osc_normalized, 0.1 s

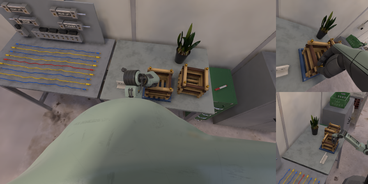R 466 -150 167, 0 0 -100, 43 -90 0, 2, tips 20 44 148, 31 65 150, 8 66 148, -14 52 67. Base. Camera 90 -11 878, 43 -8 -90, -19 -98 0

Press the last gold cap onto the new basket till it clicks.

[0.000, 0.000, 0.000, 0.000, 0.000, 0.000, 1.00, 0.000, 0.000, 0.000, 0.000, 0.000, 0.000, 0.000, 0.000, 0.000, 0.000, 0.000, 0.000, 0.000, 0.000, 0.000]
